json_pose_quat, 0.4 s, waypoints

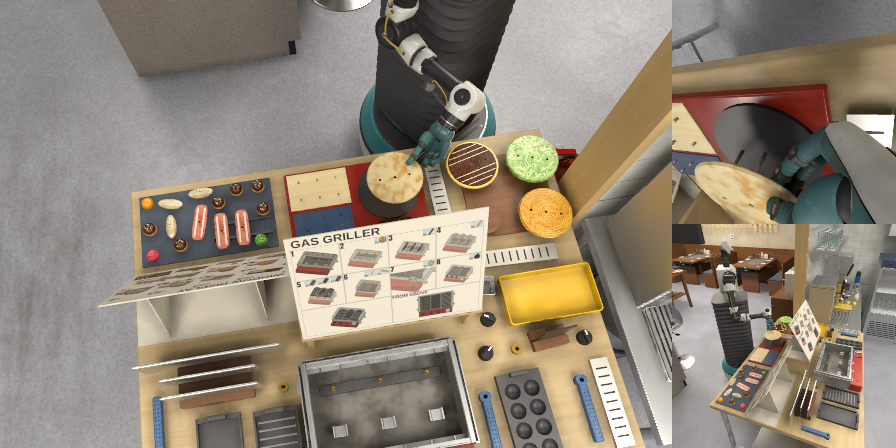R 338 -507 95, 14 -99 0, -2 -1 -100, 0, tips 15 38 124, 23 53 124, 6 53 123, -10 43 56, -22 41 51. Base. Camera 804 -1116 1538, -30 22 -93, 64 76 -2
{"arm": {"position": [0.338, -0.507, 0.095], "rotation": [0.040, -0.056, 0.704, -0.707], "gripper": 0.000, "thumb": [0.015, 0.038, 0.124], "index": [0.023, 0.053, 0.124], "middle": [0.006, 0.053, 0.123], "ring": [-0.010, 0.043, 0.056], "little": [-0.022, 0.041, 0.051]}, "base": [0.000, 0.000, 0.000]}

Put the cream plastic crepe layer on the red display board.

{"arm": {"position": [0.326, -0.513, 0.092], "rotation": [0.034, -0.051, 0.707, -0.705], "thumb": [0.017, 0.055, 0.117], "index": [0.021, 0.047, 0.122], "middle": [0.006, 0.048, 0.121], "ring": [-0.010, 0.043, 0.055], "little": [-0.021, 0.041, 0.052]}}
